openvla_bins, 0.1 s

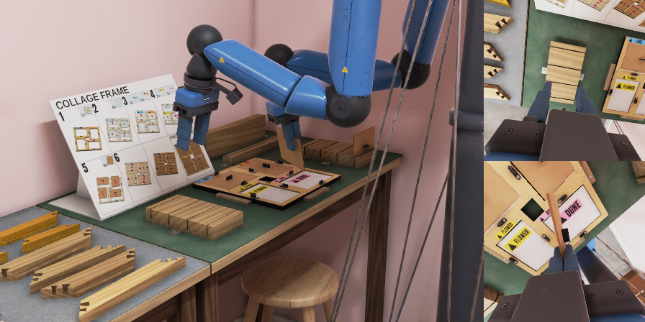R 131 -43 1773, 19 91 38, 90 -32 31, 7. L -112 -44 1543, -16 90 41, 60 -24 76, 44. Base. Camera 614, -1 -95 -30

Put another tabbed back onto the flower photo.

119 135 117 129 114 122 0 128 128 128 128 128 128 119 128 128 128
